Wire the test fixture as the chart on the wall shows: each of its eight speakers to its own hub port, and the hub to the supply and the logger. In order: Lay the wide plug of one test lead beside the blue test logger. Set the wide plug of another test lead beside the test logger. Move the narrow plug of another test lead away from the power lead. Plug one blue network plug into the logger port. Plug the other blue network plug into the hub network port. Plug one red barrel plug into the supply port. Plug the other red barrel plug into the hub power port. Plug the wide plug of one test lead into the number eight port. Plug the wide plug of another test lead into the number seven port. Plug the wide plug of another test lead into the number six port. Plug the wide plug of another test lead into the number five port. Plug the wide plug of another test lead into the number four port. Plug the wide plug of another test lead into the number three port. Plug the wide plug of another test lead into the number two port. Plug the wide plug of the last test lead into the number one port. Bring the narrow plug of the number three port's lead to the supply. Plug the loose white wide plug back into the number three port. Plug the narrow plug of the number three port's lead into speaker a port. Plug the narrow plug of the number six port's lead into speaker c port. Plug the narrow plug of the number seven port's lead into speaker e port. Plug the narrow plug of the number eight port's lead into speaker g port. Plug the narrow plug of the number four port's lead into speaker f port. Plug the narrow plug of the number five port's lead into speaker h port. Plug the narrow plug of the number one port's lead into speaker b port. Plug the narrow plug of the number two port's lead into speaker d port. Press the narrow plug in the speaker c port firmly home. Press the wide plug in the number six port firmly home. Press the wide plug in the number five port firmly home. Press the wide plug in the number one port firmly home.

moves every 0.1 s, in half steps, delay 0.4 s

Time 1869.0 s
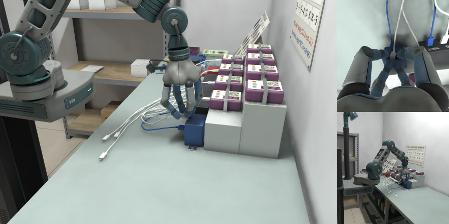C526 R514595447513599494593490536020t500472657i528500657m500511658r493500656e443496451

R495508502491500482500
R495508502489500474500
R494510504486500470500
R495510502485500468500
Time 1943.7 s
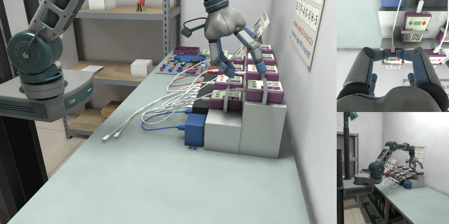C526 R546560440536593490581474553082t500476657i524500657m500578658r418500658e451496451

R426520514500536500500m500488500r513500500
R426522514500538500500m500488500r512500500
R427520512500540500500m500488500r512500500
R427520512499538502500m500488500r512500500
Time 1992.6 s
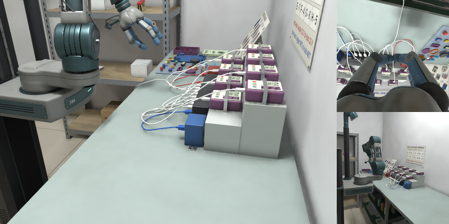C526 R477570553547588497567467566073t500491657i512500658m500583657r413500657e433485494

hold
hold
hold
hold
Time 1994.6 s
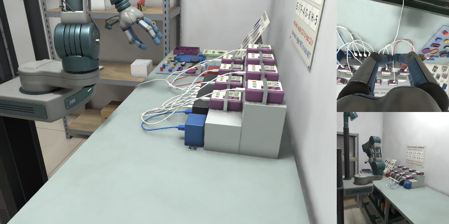C526 R477570553547588497567467566073t500491657i512500658m500583657r413500657e433485494

Rt500493499i505500500m500512496r488500495
Rt500491500i505500500m500512496r488500495
Rt500490501i505500500m500510496r491500496
Rt500490502i505500500m500508497r492500496
Rt500494501i505500500m500507497r493500496
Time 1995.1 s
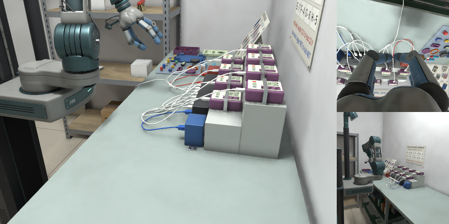C526 R477570553547588497567467566088t500484656i517500658m500591655r403500654e433485494

Ri505500499m500506497r494500497
Ri505500500m500505498
Ri504500499m500504498r496500498
Rm500504499r496500498
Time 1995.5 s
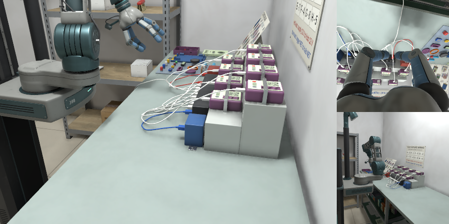C526 R477570553547588497567467566110t500473658i523500658m500602651r393500649e433485494

Rm500504498r496500498
R499500502i501500500m500504498r496500498
R490508506499502497500m500505497
R479520510499504493500r499500499
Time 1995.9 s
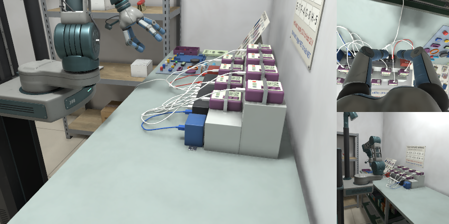C526 R477570553547588497567467566117t500472658i528500657m500608649r387500646e433485494

R461538518499508488500m500504498
R446552526497514483500m500503498
R439560532498516479500
R436564533496514478500
R441568528496514478500
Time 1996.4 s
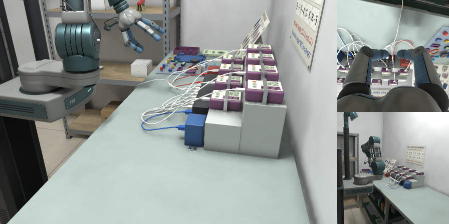C526 R474572554550587495568465565122t500472658i528500657m500613646r384500644e431487499

R447570525495512479500
R459574519496510482500
R469576511496508482500e449572568
R476574508495508484500
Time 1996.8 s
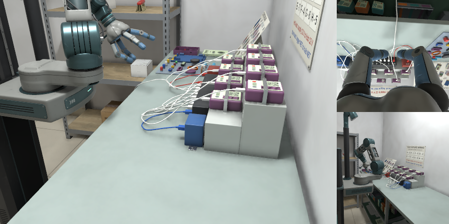C526 R463583560560579488568457559125t500472658i528500657m500616644r384500644e424492514

R478572507497506485500
R486566506497504489500
R492558503497502492500
R498552499498502495500
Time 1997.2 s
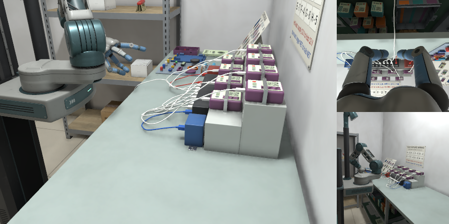C526 R455599564570569480566449555125t500472658i528500657m500616644r384500644e413506533

R500550500497500496500
R500546500499500497500
R500542500499500497500
R500532500
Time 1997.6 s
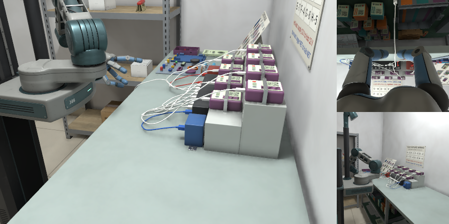C526 R451614565576560475563444554125t500472658i528500657m500616644r384500644e404523545

R502520501501500498500
R500510500
R500502500
hold
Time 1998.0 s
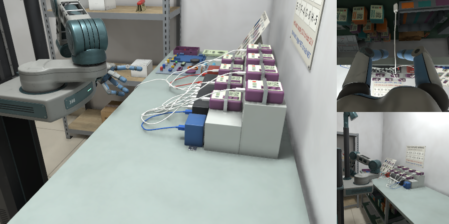C526 R452623565577558474562443554125t500472658i528500657m500616644r384500644e403529548

hold
R503504499
R507510499
R514516498
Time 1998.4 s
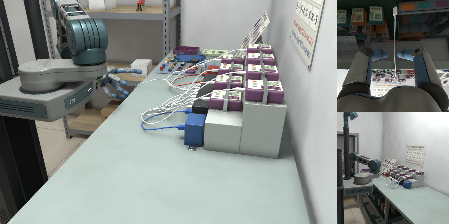C526 R452626565578557474561442554125t500472658i528500657m500616644r384500644e402531549

R521520499
R522520500
R521518498499500502500
R520512497
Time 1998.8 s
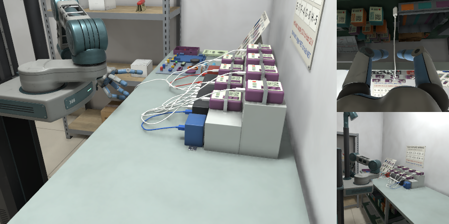C526 R453627565578557474561442554125t500472658i528500657m500616644r384500644e403533549

R519506494500500500500
R517502493
R516502495
R513502496
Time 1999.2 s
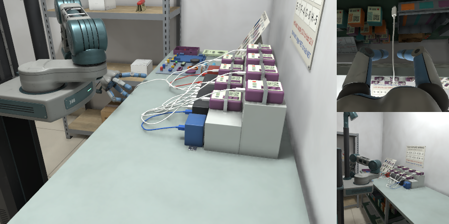C526 R457631564577558473562443554125t500472658i528500657m500616644r384500644e406535551

R508500497
R504500497
hold
R500500500
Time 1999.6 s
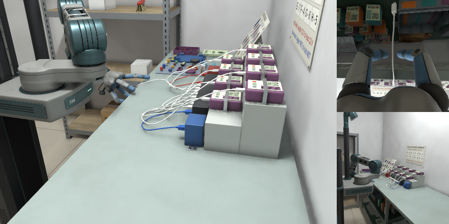C526 R461632563577558473561442554125t500472658i528500657m500616644r384500644e407536551

hold
Rt500508501i495500501
Rt500507502
Rt500507502i495500501
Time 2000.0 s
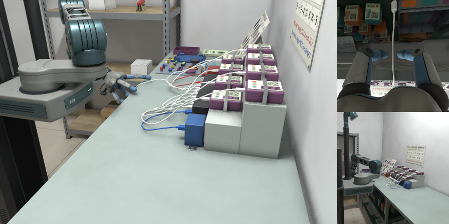C526 R462632563577558473561442554125t500472658i528500657m500616644r384500644e408536551

Rt500509500i495500501
Rt500511498i495500500
Rt500511497i495500500
Ri495500500
Rt500503499i495500500
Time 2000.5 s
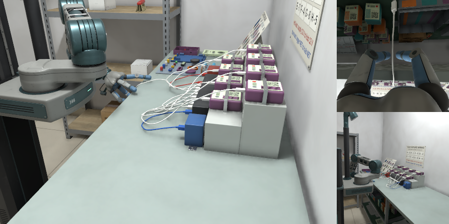C526 R462632563577558473561442554115t500481660i522500659m500616644r384500644e408536551

Ri494500499
Ri492500498
Ri492500497
hold
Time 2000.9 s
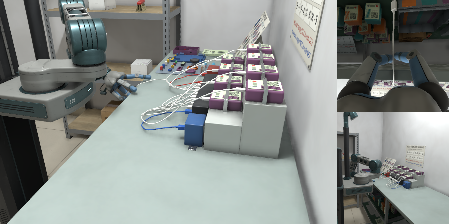C526 R462632563577558473561442554105t500492657i517500659m500616644r384500644e408536551

hold
R496498500
R490498502
R482496504
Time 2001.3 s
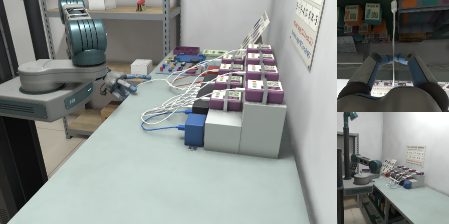C526 R462632563577558473561442554105t500492657i513500658m500616644r384500644e408536551

R477492506
R474482507
R475474505501500503500
R476466503502500505500
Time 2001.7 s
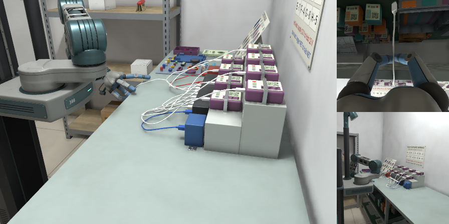C526 R460631563577558473561442554105t500492657i513500658m500616644r384500644e407535550

R478458504502500505500
R482450504502500505500
R485446503502500505500
R487442503501500507500
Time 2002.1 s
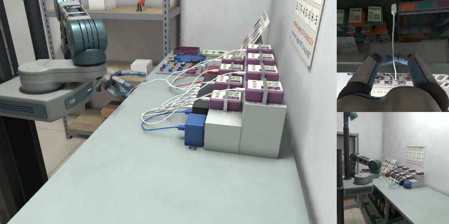C526 R454626565576559474562443554105t500492657i513500658m500616644r384500644e405530549

R493436501501498507500
R501432498503496508500
R507428495503496511500e527444456
R513426493503498511500e532444447
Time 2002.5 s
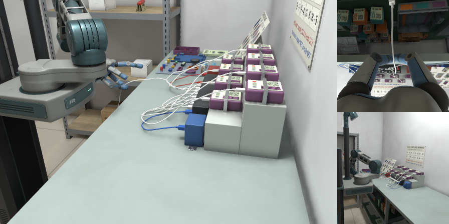C526 R451617565574563475564445553105t500492657i513500658m500616644r384500644e405523545

R518426491503496511500
R522428491503494511500
R527430487502494510500
R532432485502492510500
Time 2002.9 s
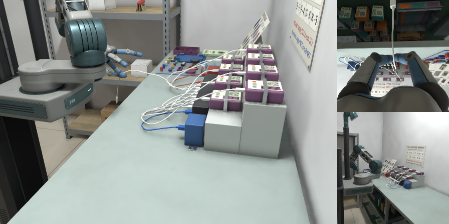C526 R451602565570569479567449554105t500492657i513500658m500616644r384500644e410510537

R538436483502490510500
R541440481503490511500
R542444479502488510500
R542450474502484510500
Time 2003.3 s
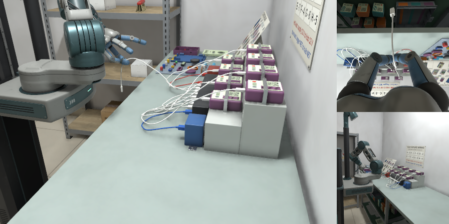C526 R457585563564576485568454557105t500492657i513500658m500616644r384500644e419496522

R543456473502482510500
R543462468500482509500
R541468465500482509500
R534478459501480507500
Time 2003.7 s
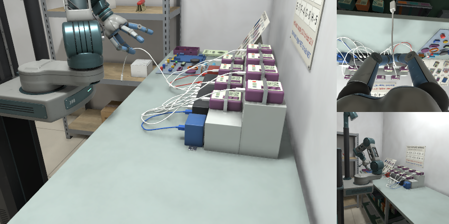C526 R466573558558581492566458563105t500492657i513500658m500616644r384500644e427488507

R528486454499478506500
R522490453500478504500
R517492457500478504500
R513496466500484504500
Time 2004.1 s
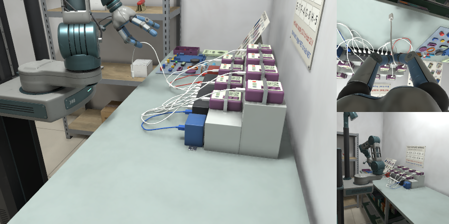C526 R473567552554584499560462570105t500492657i513500658m500616644r384500644e431485495

R509498478500490504500
hold
R501498498500498500500
hold
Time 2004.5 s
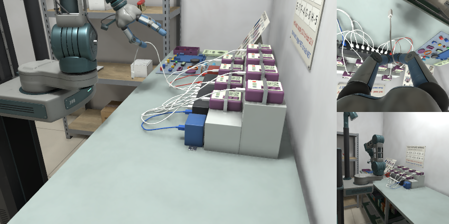C526 R478565543550586508549464580105t500492657i513500658m500616644r384500644e431483478

hold
hold
hold
R500500500
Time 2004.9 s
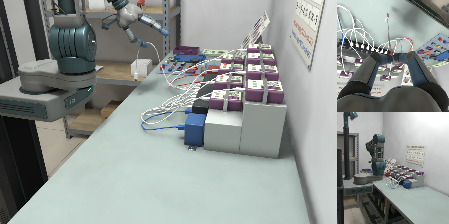C526 R479565541549587509547465581105t500492657i513500658m500616644r384500644e431483473

hold
hold
hold
hold
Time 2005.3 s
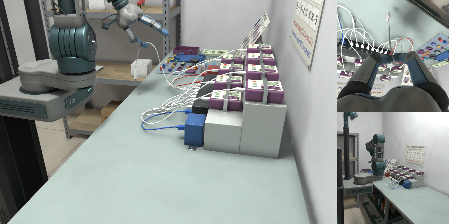C526 R479565541549587509547465581105t500492657i513500658m500616644r384500644e431483473

hold
hold
Rm500492506r509500507
Rm500489507r511500507
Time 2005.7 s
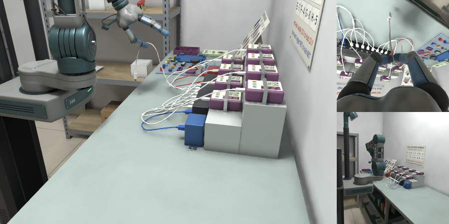C526 R479565541549587509547465581105t500492657i513500658m500616644r384500644e431483473

Rm500489507r511500507
Rm500488507r512500507
Rm500488506r512500506
Rm500488506r512500506
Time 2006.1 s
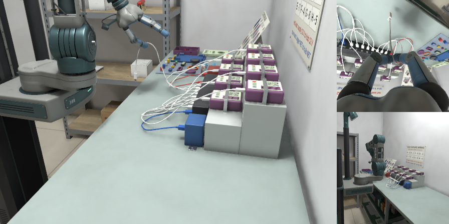C526 R479565541549587509547465581101t500492657i513500658m500612647r388500647e431483473

Rm500488505r512500505
Rm500488505r512500505
Rm500487504r513500504
Rm500488504r511500503
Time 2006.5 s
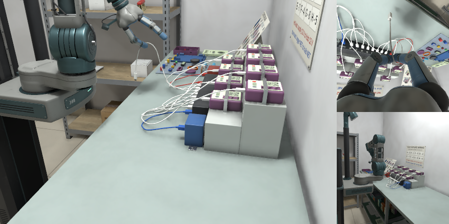C526 R479565541549587509547465581087t500492657i513500658m500598655r402500656e431483473

Rm500491503r508500502
Rm500493501r507500501
R500500500500498500500
R498502495500494500500r505500501
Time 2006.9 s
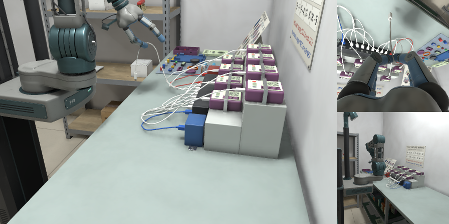C526 R479565541549587509547465581072t500492657i513500658m500583661r417500661e431483473

R497504487500490500500m500496500r505500500
R498506477500480500500m500495500
R497508471500470500500m500495500r503500500
R496510464500466500500m500495500r504500500
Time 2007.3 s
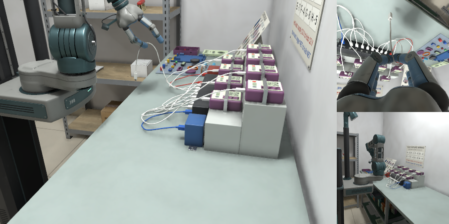C526 R479565541549587510546465582063t500492657i513500658m500574663r425500663e431483473

R494512463499464502500m500495500r504500500
R492512462499464502500m500495500r504500500
R493512461502464501500m500496500r504500500
R495512461502462501500m500496500e446500461
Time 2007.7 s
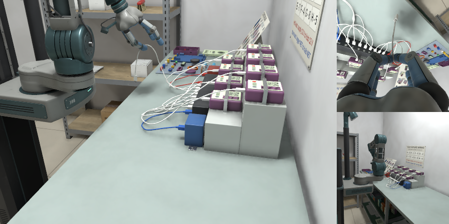C526 R478567536547587518531465588058t500492657i513500658m500570663r430500663e429483465

R494514463500462500500r503500500e444496478
R493520465500464500500m500497499r503500499e453496492
R495528466499464502500e465498502
R495534466499462502500m500497499r503500499e478496511
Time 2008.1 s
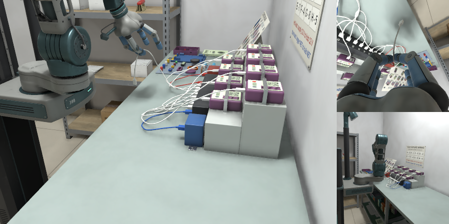C526 R477570528539587531503465594053t500492657i513500658m500564663r435500663e419484450

R493536470502464501500m500496499r504500499e494496517
R495538479502468501500m500496499r504500499
R497540489499474502500m500496499r504500499
R500544504497482501500m500496499r504500499
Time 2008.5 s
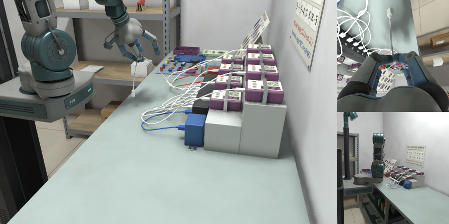C526 R475575521529587540477466591049t500492657i513500658m500560662r438500662e412483450

R502546519497490501500m500496499r504500499e540508532
R504546527496494503500m500496499r504500499e540512536
R502546530m500496499r504500499
R505544534497498501500m500496499r504500499
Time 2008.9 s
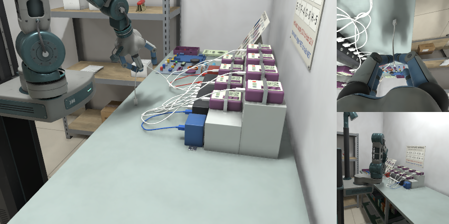C526 R474584518520587545460466585044t500492657i513500658m500555661r443500661e416483455

R504542536497498501500m500497499r504500499
R502538535496500500500m500497499r504500499
R504536536m500497499r503500499
R504536536497500501500m500498499r503500499
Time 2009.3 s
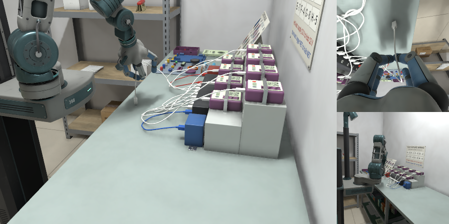C526 R475594525517589543458467584040t500492657i513500658m500551659r448500660e426485463

R503536533
R503530529r501500499
R502526526
R503522524
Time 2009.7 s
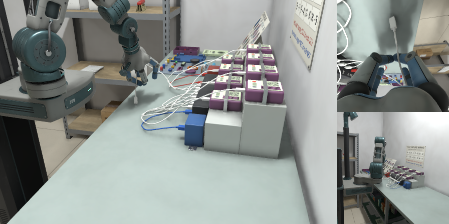C526 R475601532517590541458469585037t500492657i513500658m500548658r451500658e432488470

R502518521
R502514514
R500508509
R501504503
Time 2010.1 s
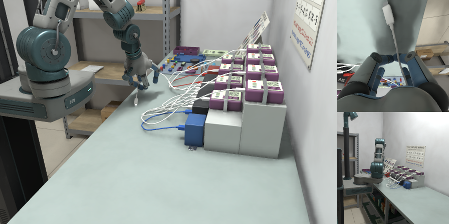C526 R476608538516590541458469585036t500492657i513500658m500547658r453500657e439492479

hold
hold
hold
R499500493
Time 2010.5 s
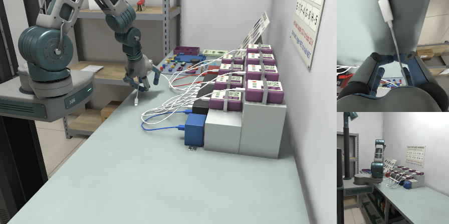C526 R476611541516590541458469585036t500492657i513500658m500547658r453500657e440493481

R498500486497496501500
R497498476497494501500
R495500466497492501500
R493502461497490501500
R494502459497490501500
